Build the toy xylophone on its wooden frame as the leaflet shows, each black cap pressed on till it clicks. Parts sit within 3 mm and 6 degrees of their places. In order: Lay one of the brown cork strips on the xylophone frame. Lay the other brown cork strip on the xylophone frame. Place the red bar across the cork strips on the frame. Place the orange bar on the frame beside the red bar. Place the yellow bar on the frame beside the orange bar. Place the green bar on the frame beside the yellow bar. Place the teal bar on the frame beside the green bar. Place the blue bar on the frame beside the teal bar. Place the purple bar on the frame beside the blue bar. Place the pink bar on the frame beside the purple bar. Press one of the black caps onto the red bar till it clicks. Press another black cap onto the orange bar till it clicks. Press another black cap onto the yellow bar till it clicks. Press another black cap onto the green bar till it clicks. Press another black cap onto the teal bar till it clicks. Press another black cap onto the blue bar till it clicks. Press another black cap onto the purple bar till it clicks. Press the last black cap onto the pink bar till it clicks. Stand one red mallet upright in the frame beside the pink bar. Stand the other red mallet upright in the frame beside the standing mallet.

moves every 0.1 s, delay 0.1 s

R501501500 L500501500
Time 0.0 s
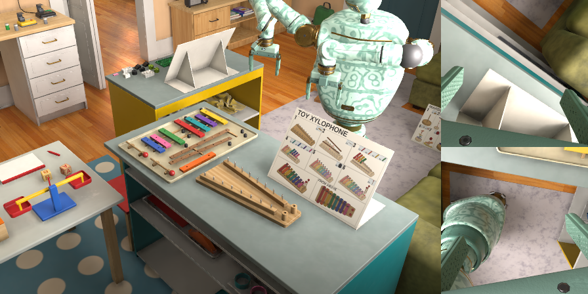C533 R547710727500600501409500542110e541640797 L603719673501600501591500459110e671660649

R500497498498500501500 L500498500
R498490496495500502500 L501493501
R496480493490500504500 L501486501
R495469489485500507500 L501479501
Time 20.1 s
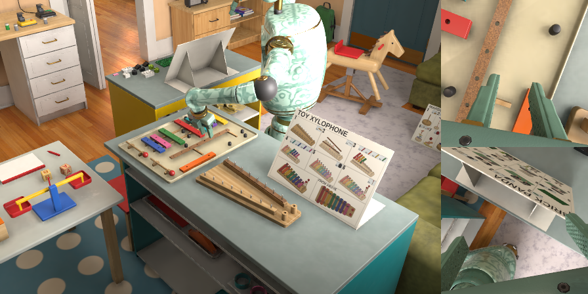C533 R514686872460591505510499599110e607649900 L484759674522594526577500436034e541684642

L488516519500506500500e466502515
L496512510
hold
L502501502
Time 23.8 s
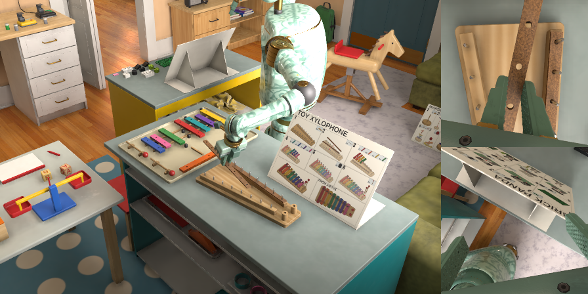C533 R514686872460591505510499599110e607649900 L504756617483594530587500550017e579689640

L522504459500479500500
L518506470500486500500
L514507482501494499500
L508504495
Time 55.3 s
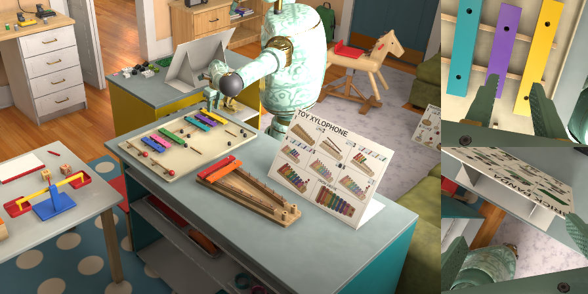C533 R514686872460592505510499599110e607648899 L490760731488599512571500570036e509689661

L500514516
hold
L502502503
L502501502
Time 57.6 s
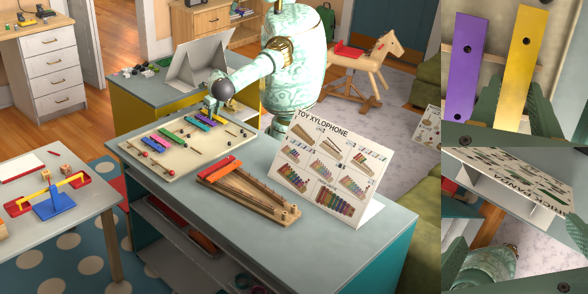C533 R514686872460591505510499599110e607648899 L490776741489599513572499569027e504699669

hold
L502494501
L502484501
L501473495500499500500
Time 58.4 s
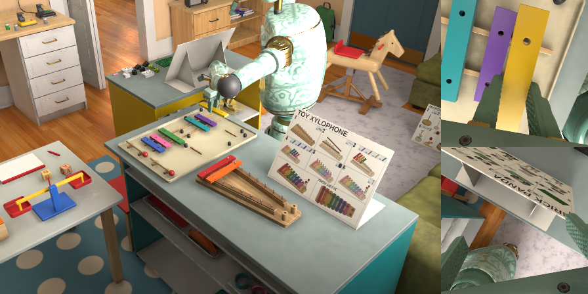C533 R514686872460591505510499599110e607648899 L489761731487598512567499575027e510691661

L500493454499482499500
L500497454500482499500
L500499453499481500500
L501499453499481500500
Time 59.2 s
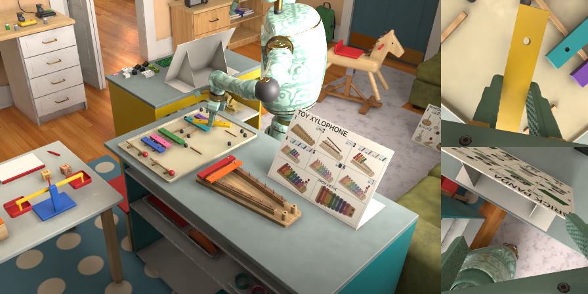C533 R514686872460591505510499599110e607648899 L488758693484599505523499597027e545685641

L507499454500482500500
L508499454499481500500
L510499455499481500500e526500499
L511499455499482500500e524502500
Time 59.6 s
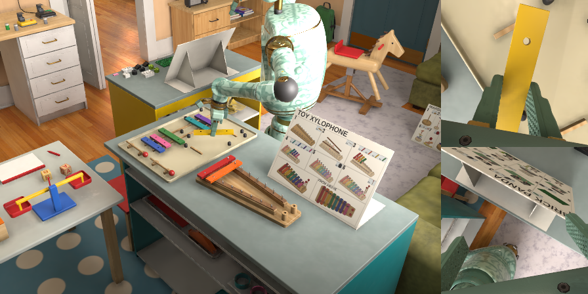C533 R514686872460591505510499599110e607648899 L491757670483599499492499600027e562683639

L513499455500482500500e522502501
L514499456500482499500
L516499456500482500500
L516499457499482500500
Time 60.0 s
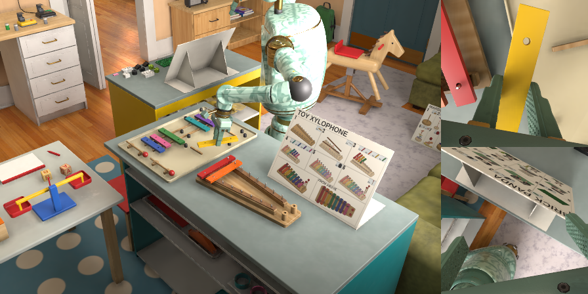C533 R514686872460591505510499599110e607648899 L496757651484599495466499594027e574683639

L517498457499482500500
L518498457500482499500e504504501
L519499456500482500500
L519500456500484500500
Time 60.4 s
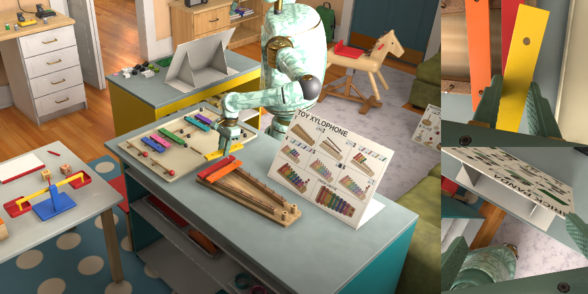C533 R514686872460591505510499599110e607648899 L502756631486599491443499582027e583683641

L519501456499487500500
L517503463499491500500
L513505472
L508505484500499500500e483507495
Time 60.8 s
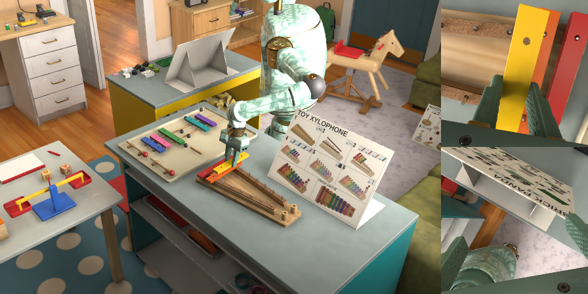C533 R514686872460591505510499599110e607649899 L509757613488599488430500571027e587682642

hold
hold
L501500503
hold
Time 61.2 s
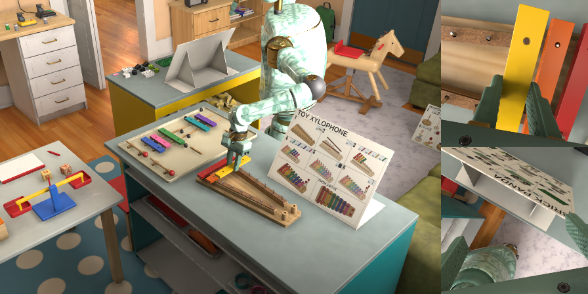C533 R514686872460591505510499599110e607649899 L510758610488599488429500571027e587683642

L501503503
L501508504
L501511504499499499500
L502512503
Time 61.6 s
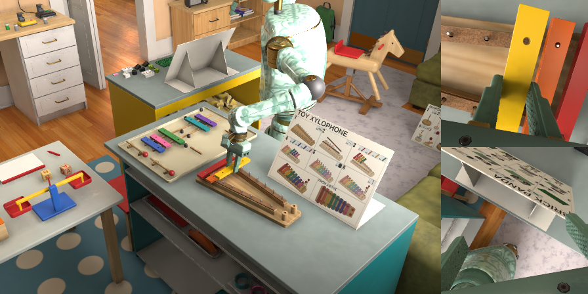C533 R514686872460591505510499599110e607649899 L510760610488599488429500571027e587683642

L502510503
L502508503
L501508503
L502510503
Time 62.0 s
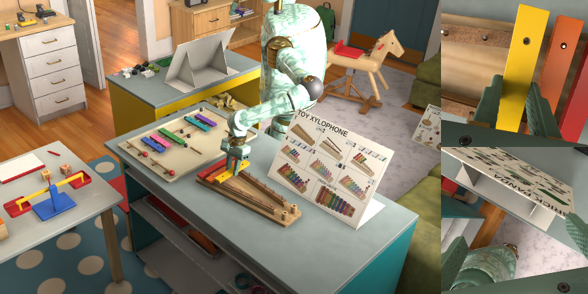C533 R514686872460591505510499599110e607649899 L510764610489599487429501570027e585684641

L502512503
L502511503
L502507503
L502503503
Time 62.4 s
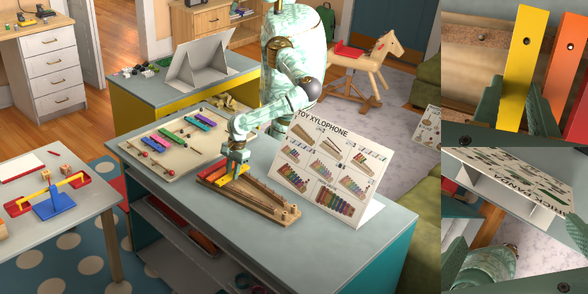C533 R514686872460591505510499599110e607649899 L510768610489599487429501570027e584684641

hold
hold
hold
L502492503
L502484503e488504497
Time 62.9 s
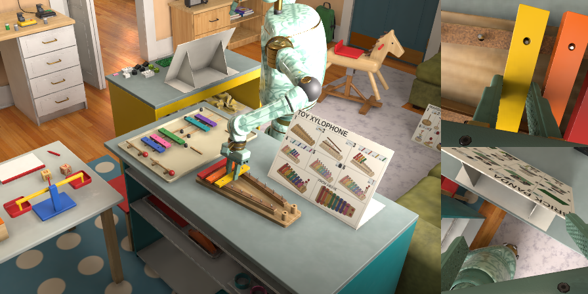C533 R514686872460591505510499599110e607649899 L510769610489599487429501570027e583684641

L502481503
L502483503
L501489503
L501496503
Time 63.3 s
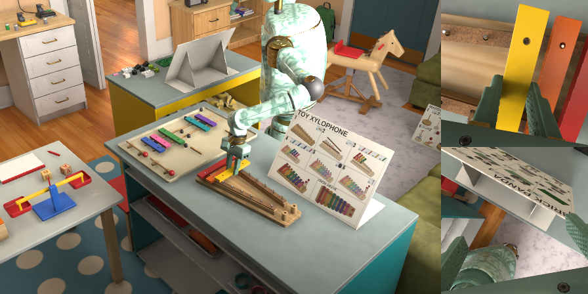C533 R514686872460591505510499599110e607648899 L510763610489598487429501570027e586684642

hold
hold
L503505503502501498500
L503510503503502496500
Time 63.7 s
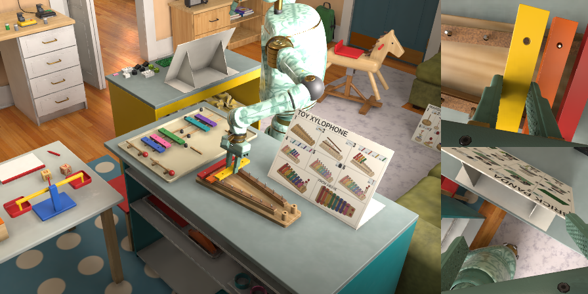C533 R514686872460591505510499599110e607648899 L510761611489599487429501570027e586684642

L502510502
L502508502
L503509503
L502511503
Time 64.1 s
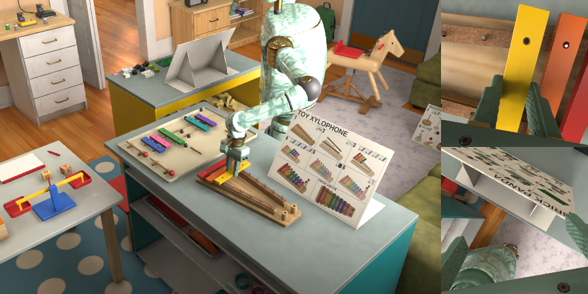C533 R514686872460591505510499599110e607648899 L510765610492599490430502572027e583684641

L502514503
L502513503
hold
hold
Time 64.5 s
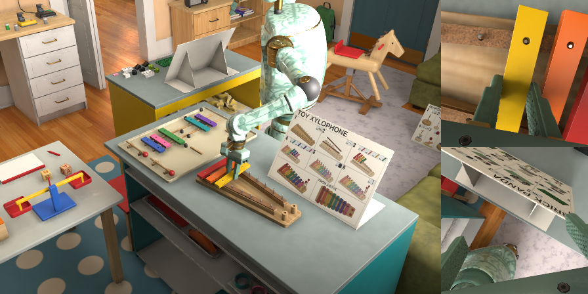C533 R514686873460591505510499599110e607648899 L510768611491599489430501571027e582684641

hold
L503505503
hold
hold
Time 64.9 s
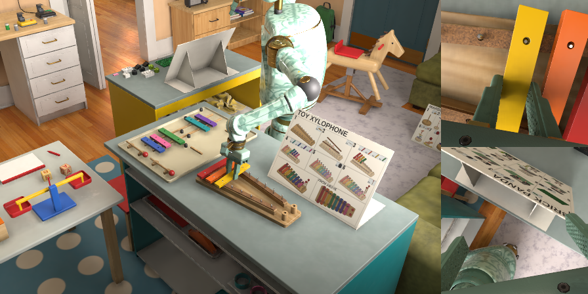C533 R514686872460591505510499599110e607648899 L510769611491599489430501571027e582684641

L501500502500500500500
hold
hold
hold
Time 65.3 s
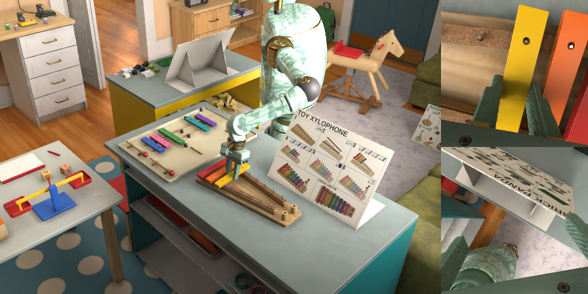C533 R514686872460591505510499599110e607648899 L510769611491599488430502571027e582684641

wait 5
L502500503500500500510
L502500503500500500509
L502500503
hold
L502496503501500499500
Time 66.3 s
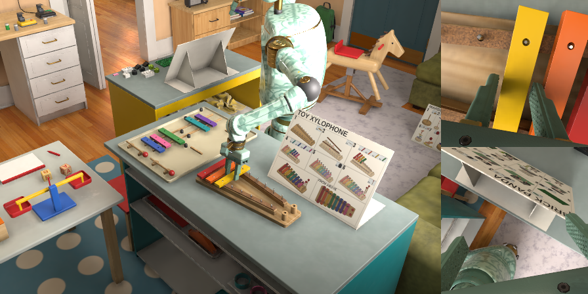C533 R514686872460591505510499599110e607648899 L510769610491599488430502571036e582684641

L503487503502501498500
L498480508502499499500
L487478521501495500500
L478481532499491501500
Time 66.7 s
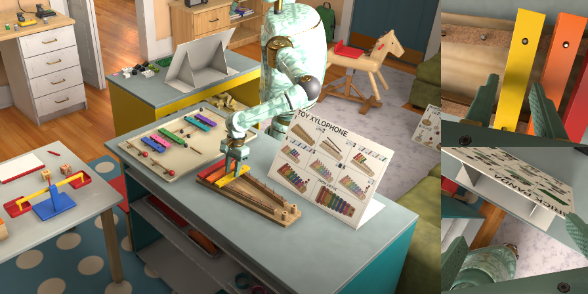C533 R514686872460591505510499599110e607648899 L509764611492599490430502571036e583683641

L474488536499486501500
L475495535499483501500
L476499533498481502500
L476500532498481502500
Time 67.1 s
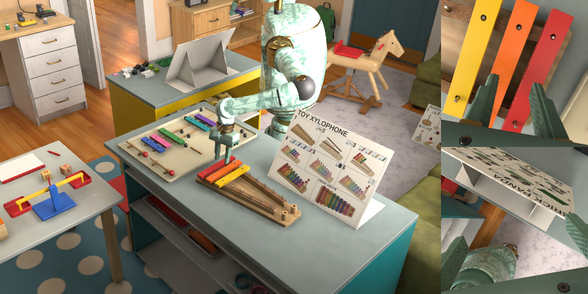C533 R514686872460591505510499599110e607648899 L500758622492599487420502559036e576683639

L476500533498481501500
L477500534498482501500
L477500533498482501500
L477500533498481501500
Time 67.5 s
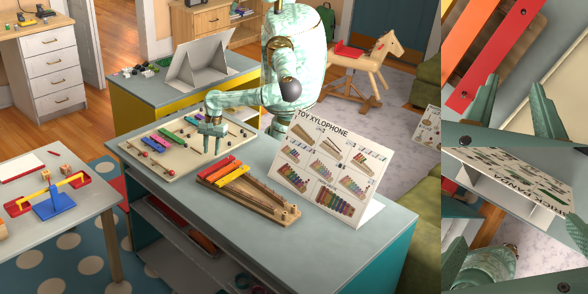C533 R514686872460591505510499599110e607648899 L488758637495598481405501532036e563684639

L477500533498481501500
L477501533498481500500
L477501533498481500500
L477500533498482500500e452501515
